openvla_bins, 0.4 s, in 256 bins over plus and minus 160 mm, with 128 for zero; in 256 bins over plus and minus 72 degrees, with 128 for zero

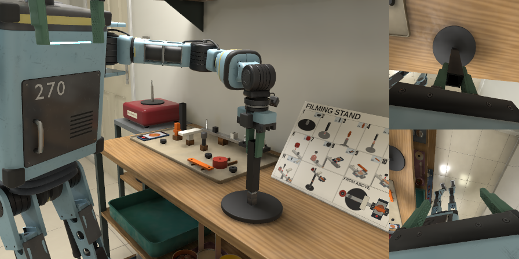R -207 -158 570, 0 96 27, -48 24 -85, 110. L 168 61 946, 0 96 28, 51 24 -83, 26. Base. Camera 498, 0 -96 -27

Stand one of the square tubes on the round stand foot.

128 128 128 128 128 128 255 128 131 128 128 129 128 0 128 128 128
